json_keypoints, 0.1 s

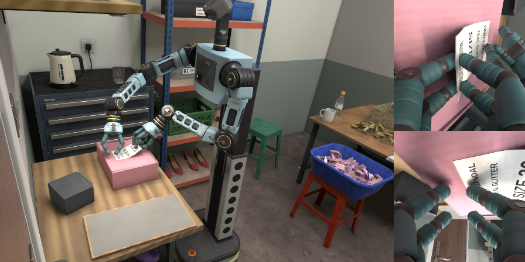R 575 49 120, 18 54 -82, -97 21 -8, 16, tips 18 -17 131, 19 15 129, -19 18 131, -19 -18 131. L 459 27 122, 74 5 -68, 67 4 74, 0, tips 19 6 130, 19 -7 130, -19 -6 130, -19 7 130. Base. Camera 769 1182 823, -43 -78 -45, -90 43 9
{"right": {"points": [553.6, -16.5, 218.1, 593.2, 44.9, 121.2, 557.7, 52.6, 118.4], "thumb": [18.5, -17.3, 130.8], "index": [18.6, 15.3, 129.3], "middle": [-18.6, 18.0, 131.3], "ring": [-18.6, -17.7, 131.0]}, "left": {"points": [370.7, 21.1, 203.3, 465.7, 27.5, 129.6, 452.2, 26.7, 114.9], "thumb": [18.9, 5.8, 130.2], "index": [18.6, -7.1, 130.2], "middle": [-18.6, -6.0, 130.4], "ring": [-18.6, 7.0, 130.2]}, "base": [0.0, 0.0, 0.000]}

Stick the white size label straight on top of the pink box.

{"right": {"points": [554.3, -18.0, 211.8, 596.1, 43.0, 115.2, 557.0, 51.5, 111.9], "index": [18.6, 18.6, 131.8], "middle": [-18.6, 18.8, 131.4], "ring": [-18.6, -17.7, 131.1]}, "left": {"points": [371.7, 21.5, 203.9, 466.6, 27.9, 130.0, 453.1, 27.1, 115.3], "thumb": [18.9, 3.8, 129.2], "index": [18.6, -3.6, 128.7], "middle": [-18.6, -2.5, 128.9], "ring": [-18.6, 3.5, 128.7]}}
